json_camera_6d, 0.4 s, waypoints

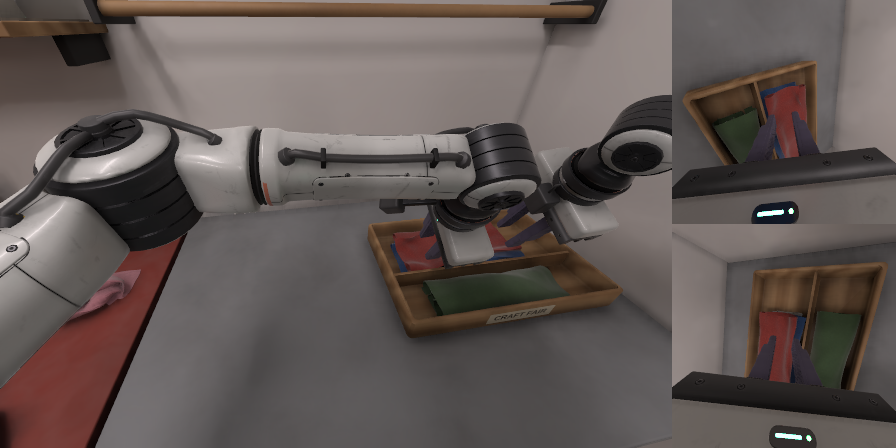R 332 15 506, 6 40 91, 14 90 -41, 30. L 171 35 481, 12 33 94, -14 -93 35, 30. Base. Camera 412, 0 -80 -60
{"right": {"position": [0.332, 0.015, 0.506], "rotation": [0.988, -0.155, 0.004, 0.143, 0.903, -0.405], "gripper": 0.030}, "left": {"position": [0.171, 0.035, 0.481], "rotation": [-0.983, 0.169, 0.065, -0.137, -0.928, 0.346], "gripper": 0.030}, "base": [0.000, 0.000, 0.000]}

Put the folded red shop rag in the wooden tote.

{"right": {"position": [0.327, 0.005, 0.502], "rotation": [0.988, -0.152, 0.036, 0.151, 0.866, -0.477], "gripper": 0.030}, "left": {"position": [0.167, 0.025, 0.476], "rotation": [-0.981, 0.183, 0.058, -0.142, -0.894, 0.425], "gripper": 0.030}, "base": [0.000, 0.000, 0.000]}
